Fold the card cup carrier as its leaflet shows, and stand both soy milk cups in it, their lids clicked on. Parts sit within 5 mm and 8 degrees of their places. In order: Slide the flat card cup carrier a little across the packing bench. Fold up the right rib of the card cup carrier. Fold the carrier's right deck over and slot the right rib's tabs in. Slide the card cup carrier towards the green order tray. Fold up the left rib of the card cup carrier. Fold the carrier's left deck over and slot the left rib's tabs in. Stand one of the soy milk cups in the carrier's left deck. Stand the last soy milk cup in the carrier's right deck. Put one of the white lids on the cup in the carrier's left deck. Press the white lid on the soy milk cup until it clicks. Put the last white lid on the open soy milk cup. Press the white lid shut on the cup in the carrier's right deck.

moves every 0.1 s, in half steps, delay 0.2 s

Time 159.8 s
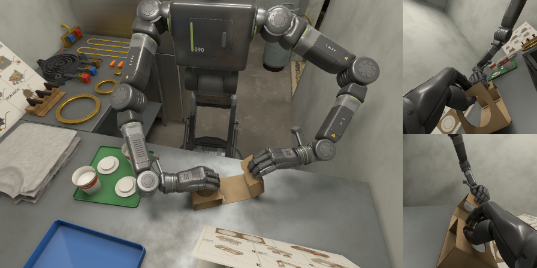C550 R509679343561578512576438516016t515531625i521562625m504562625r487563622l472565609e437634398 L544664348427566484565575514021t515472624i519435625m504436625r487437621l473434609e635618413

Lt500516500i501485500m500484500r500487501l500481500
Lt500517500i501485500m500482500r500485501l501484499
Rm501495498 Lt500514500i501486500m500485500r500483500l501488497
Lt500508500m500490500l500492497
hold
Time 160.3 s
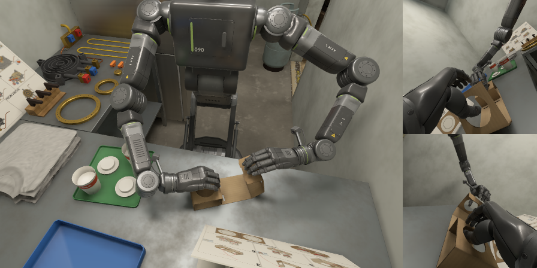C550 R509679343561578512576438516016t515531625i521562625m504562625r487563622l472565609e437634398 L544664348427566484565575514075t515499624i521408625m504409625r487410623l473408608e635618413

hold
Rm500494499
hold
hold
Rm500494499
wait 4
L502498502
L506496503
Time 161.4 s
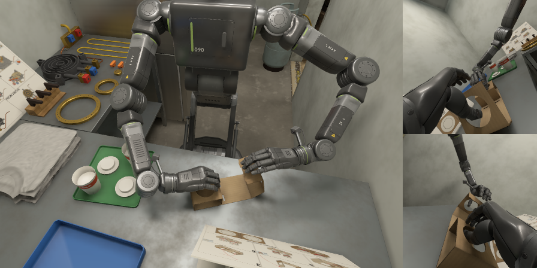C550 R509679343561578512577438516016t515531625i521562625m504563625r487563622l472565609e437634398 L543664348427566484565575514083t515502624i521404625m504405625r488404622l473403606e635618413

L510496503
L511496505
Rm500493499 L513496505
L513496505
L517496504
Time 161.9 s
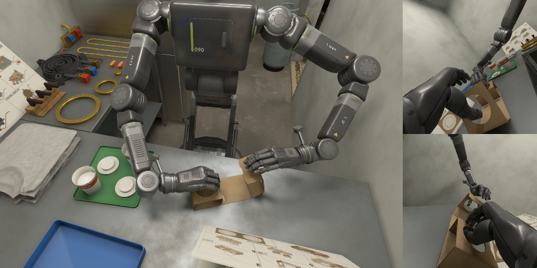C550 R509679343561578512576438516016t515531625i521562625m504562625r487563622l472565609e437634398 L546664349427566484565575514083t515502624i521404625m504405625r488404622l473403606e636617415

Rm500494498 L519494504
L520494504
L521494506
L523494510
L521494512500502498500
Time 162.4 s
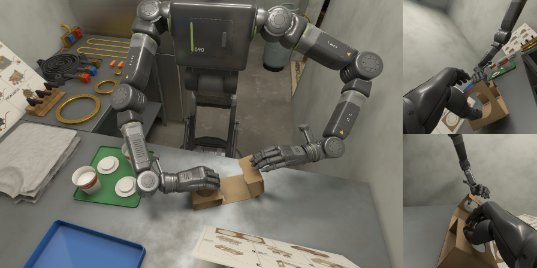C550 R509679343561578512576438516016t515531625i521562625m504562625r487563622l472565609e437634398 L552663350427566484565575514083t515502624i521404625m504405625r488404622l473403606e638615417

L522496518502500496500
L519498526502500496500
L517498526502500496500
L510498521
L505498512
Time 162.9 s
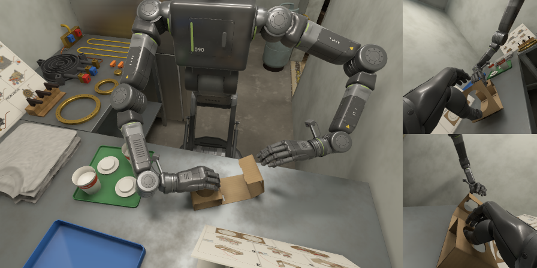C550 R509679343561578512576438516016t515531625i521562625m504562625r487563622l472565609e437634398 L558662355429568484567573515083t515502624i521404625m504405625r488404622l473403606e641610422

hold
L498498500500500498500
hold
hold
L505508508
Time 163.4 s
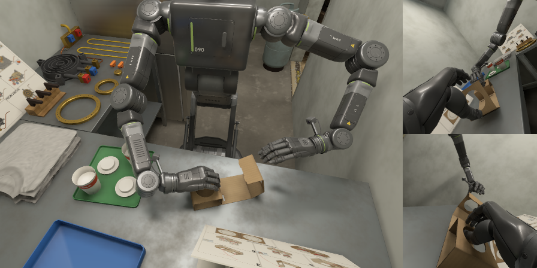C550 R509679343561578512576438516016t515531625i521562625m504562625r487563622l472565609e437634398 L559662357430569484568572515083t515502624i521404625m504405625r488404622l473403606e642609423

L509522513500502502500
L512542515498502504500
Rm501495499 L505560514
L484562504500500502500
L457554494500500502500
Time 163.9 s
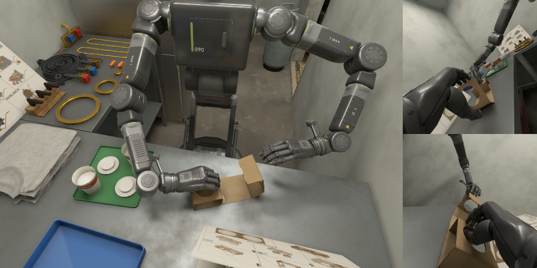C550 R509679343561578512577438516016t515531625i521562625m504562625r487563622l472565609e437634398 L561671360428568485566574514083t515502624i521404625m504404625r488404622l473403606e641613423

L437538488e473538469
L430518487
L437492488498500502500
L449476491
L461472492501500490500
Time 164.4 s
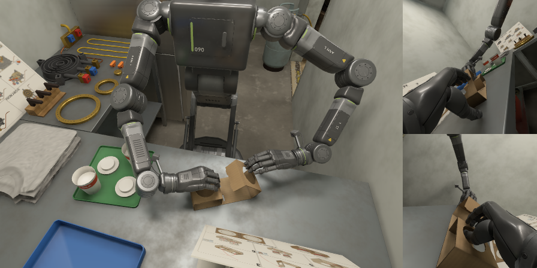C550 R509679343561578512577438516016t515531625i521562625m504563625r487563622l472565609e437634398 L546679357427566485565575514083t515502624i521404625m504404625r488404622l473403606e634622416

L465478495506500475500
Rm500494499 L469484495507500467500
L469492495508500463500
L471498495508500461500
Rm500494498 L473500495506500463500
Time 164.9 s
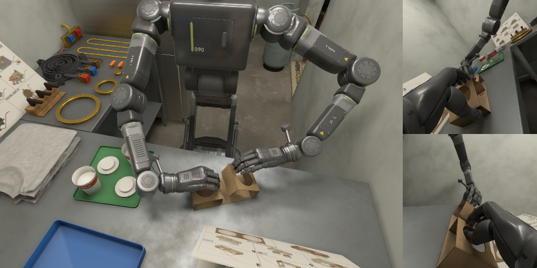C550 R509679343561578512577438516016t515531625i521562625m504562625r487563622l472565609e437634398 L538675355443581489580558517083t515502624i521404625m504405625r488404622l473403606e634615409

L480500496505500471500
L486498497504498481500
L492498501503498490500
hold
hold
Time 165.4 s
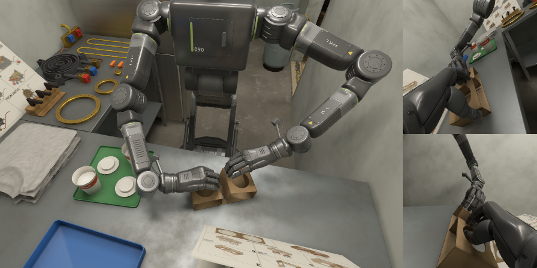C550 R509679343561578512576438516016t515531625i521562625m504562625r487563622l472565609e438634398 L534676354463592492590538519084t515503624i521404625m504404625r488404622l473403606e630604400

Rm500494499 Lt500498501
hold
L496500500500500498500
L494500501501500492500
L490502499503502486500t500499500i500501500r500502500l500501501
L486502497504500481500t500496500i500504500m500502500r500506500l500505502
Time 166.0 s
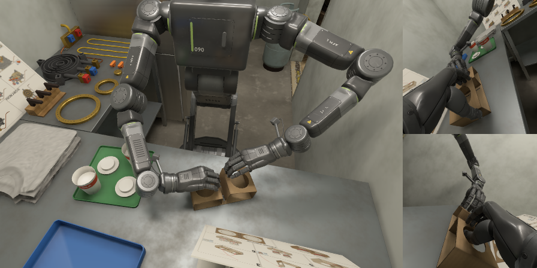C550 R509679343561578512576438516016t515531625i521562625m504562625r487563622l472565609e438634398 L534676354465593493591536520083t515502625i521404625m504404625r488404622l473403606e629602398

L490502499504500483500t500491501i500506501m500503500
L494500499501500490500
L496500500m500503500r500503500l500503501
L496498502500500498500t500498500m500501500
L498498502t500501499i500499499
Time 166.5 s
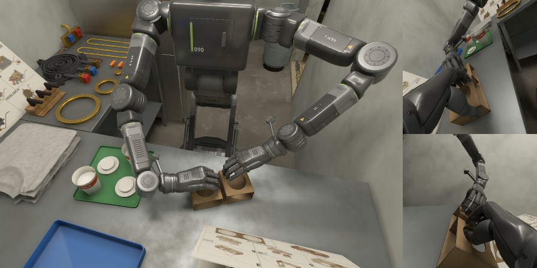C550 R509679343561578512576438516016t515531625i521562625m504562625r487563622l472565609e438634398 L532677354476597495595525520073t515496626i521410626m504407625r488410622l473409608e623594391

Lt500502499
hold
L502498502t500502500i500498500m500498500r500498500l500498499
L504500502t500504500i500495500m500496500r500494500l500494498
L506500503t500505500i500494500m500495500r500491500l500493497
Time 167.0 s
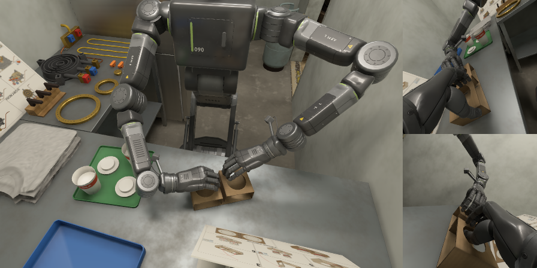C550 R509679343561578512576438516016t515531625i521562625m504562625r487563622l472565609e438634398 L533677354476597495595524520076t515499625i521409625m504408625r488411622l473410609e623593391

L508500503m500496500r500493500l500495498
L510500503m500497500l500498499
L510500503l499497499
L508500503
L504498504
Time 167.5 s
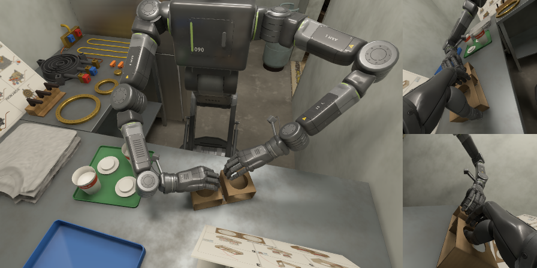C550 R509679343561578512576438516016t515531625i521562625m504562625r487563622l472565609e438634398 L535677354476597495595525520087t515504624i521403625m504401625r488402622l473403606e625594393

hold
Lm500501500
Rm501493498
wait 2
Lm500501501
Lt501492500
Lt502491500
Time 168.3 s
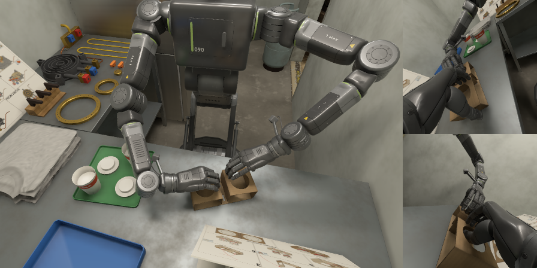C550 R509679343561578512576438516016t515531625i521562625m505562625r487563622l472565609e438634398 L536677355476597495595525520087t515504624i521403625m504402625r488402622l472402606e626594394

Lt501493500m500501500
Rm500494499
hold
hold
Rm499494498
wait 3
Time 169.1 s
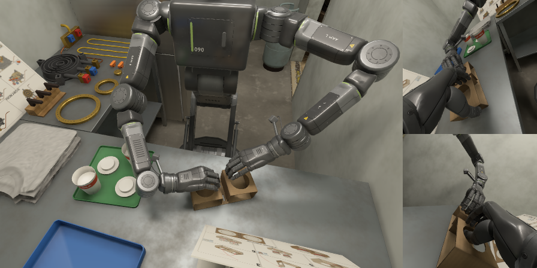C550 R509679343561578512576438516016t515531625i521562625m503562625r487563622l472565609e438634398 L536677355476597495595525520078t516495625i521403625m504402626r488402622l472402606e626594394

Rm501494499
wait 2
L496500500
L494500499
L490500499
L488500499t500499500
L490500499t500498499
L492500501t501497499
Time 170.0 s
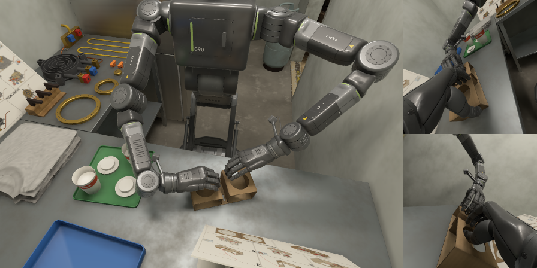C550 R509679343561578512576438516016t515531625i521562625m504562625r487563622l472565609e438634398 L535677354476597495595524520078t516495625i521403625m504403626r488402622l472402606e624594393

L494500501
Lt500497500
Lt500497501
Lt500498502
Lt500498502
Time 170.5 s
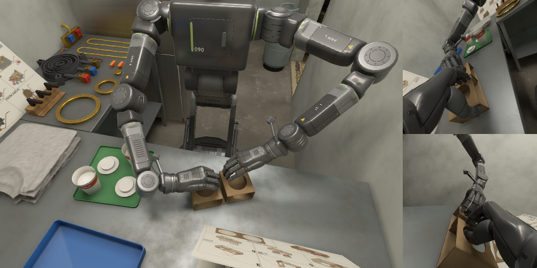C550 R509679343561578512576438516016t515531625i521562625m504562625r487563622l472565609e438634398 L534678354476597495595524520076t516494624i521403625m504403626r488402622l472402606e624594392

hold
Lt500499500
L496500502
hold
hold
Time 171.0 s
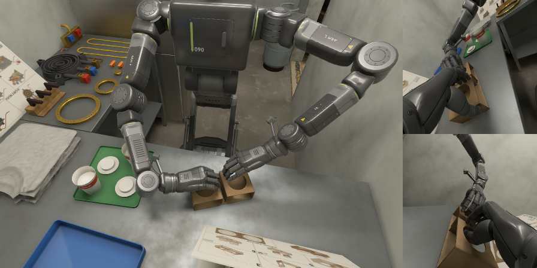C550 R509679343561578512576438516016t515531625i521562625m504562625r487563622l472565609e438634398 L534678354476597495595524520077t516494625i521403625m504403626r488402622l472402606e624594392

hold
L498500500
L498502500
L498504500
L498504500t500499499
hold
L498500500
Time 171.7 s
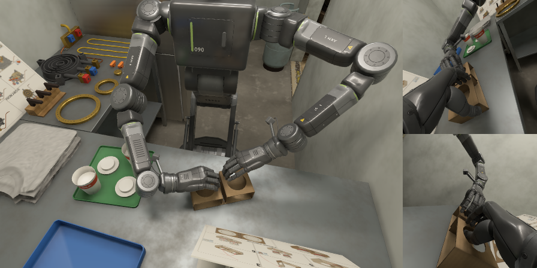C550 R509679343561578512576438516016t515531625i521562625m504562625r487563622l472565609e438634398 L534679354476597495595524520077t516494625i521403625m504403626r488402622l472402606e623595392

hold
L498500502
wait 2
L498504500t500498500
Rm501493499 L498510500
Rm501493498 L500516502
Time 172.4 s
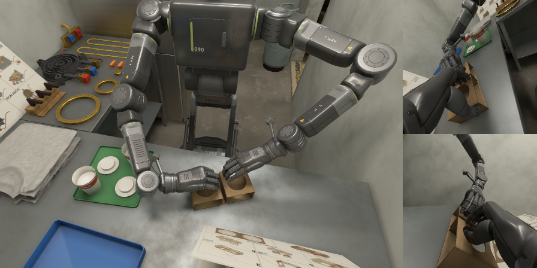C550 R509679343561578512576438516016t515531625i521562625m504562625r487563622l472565609e438634398 L533679354476597495595525520077t516494624i521403625m504402625r488402622l472402606e624595392

L502522502t500499500
L502526502m500502501
L500526502
hold
hold
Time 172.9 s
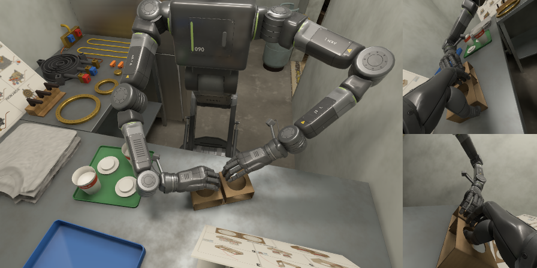C550 R509679343561578512577438516015t515531625i521562625m505561625r487563622l472565609e438634398 L534680354473596493594528520078t516494624i521401625m505400624r488402622l472402606e625599393

Rm500495499 L500516502
L500506502
L500494502
L500484502
L500480500
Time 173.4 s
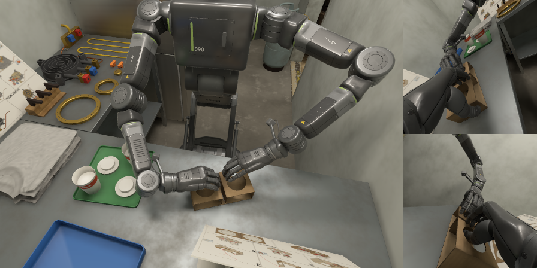C550 R509679343561578512576438516016t515531625i521562625m505562625r487563622l472565609e438634398 L534680354474596494594527520077t516493624i521402625m504400625r488402622l472402606e625598393

Rm499494499 L498482500
hold
hold
hold
hold
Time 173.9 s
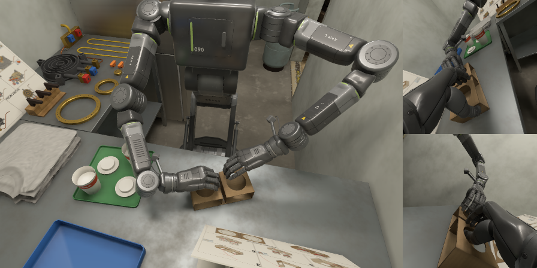C550 R509679344561578513576438517016t515531625i521562625m504562625r487563622l472565609e437634398 L534677355476597495595524520076t516493624i521403625m504403626r488402622l472402606e624594392

hold
Rm500494498
L500498500
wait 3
R498508500m501494499 L502496500t499511500m500499499
R498504500 L504490502t499512500i500498500m500498499r500498500l500499499
R498496502 L508476503m500498500
R496488502 L513462505i500499500
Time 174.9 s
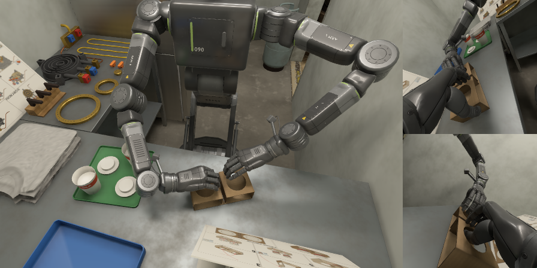C550 R509679343561578513577438516016t515531625i521562625m504562625r487563622l472565609e437634398 L535676354476597495595524520082t516499624i521403625m504403625r488402622l472402606e625593393

R492476503m500496499 L513446505l500501501
R488462501m500501500e474482497 L513434507
R484456498499500506500m499505501 L523428512l500501500e532474541
R479456494497500512500 L538434518500496502500l500499499e544494560
R477458490494500521500 L563454526498486504500e561520590
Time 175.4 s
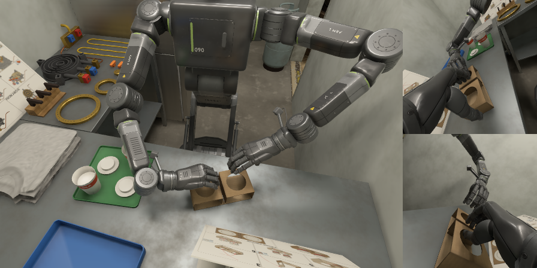C550 R507673343560579513578439516013t515531625i521562625m504558624r487563622l472565609e432630398 L539664355476597495595525520090t515505624i521401625m504401625r487401622l472402606e630585400

R473462489495500527500m500501500 L582474534497478508500e568542618
R473460487493500531500 L597486541495470513500e563550646
R473462487493500533500 L601494542493462513500
R473466487493500529500 L597498541493460513500
R477474490494500525500 L584500538495464513500
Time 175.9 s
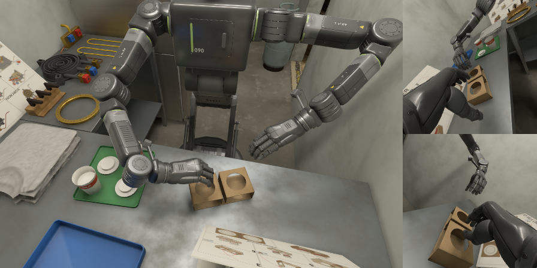C550 R500663339540591508589459519015t516532625i521562625m504562625r487563622l472565609e425618395 L559655363471595487587532536090t515505624i521401625m504401625r487401622l473404606e646594434

R483482492498500516500 L559500526497476508500
R489488495499498510500 L534500515498486504500
L513500505
hold
L498498500
